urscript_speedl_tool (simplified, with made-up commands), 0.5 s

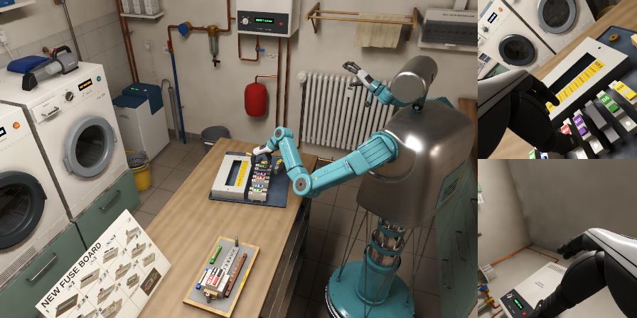R 540 720 1718, -52 22 82, -40 -91 -1, 96, tips 15 -12 123, 21 106 124, 4 106 125. L 77 1040 1395, -1 100 0, 98 1 -18, 36, tips 15 -11 124, 15 -82 126, 6 -43 74. Base. Camera 2014, -2 58 81, 100 3 0

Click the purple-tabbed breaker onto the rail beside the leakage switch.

right: speedl(in_tool([0.000, 0.000, 0.000, 0.00, 0.00, 0.00]), a=5)
right: rq_move(0)
right: set_thumb([0.000, 0.000, 0.000])
right: set_index([0.000, 0.000, 0.000])
right: set_middle([0.000, 0.000, 0.000])
left: speedl(in_tool([0.010, 0.008, 0.113, 0.00, 0.00, 0.02]), a=5)
left: rq_move(157)
left: set_thumb([0.000, 0.000, 0.000])
left: set_index([0.000, -0.002, 0.000])
left: set_middle([0.000, 0.000, 0.000])
set_base([0.000, -0.001, -0.001])
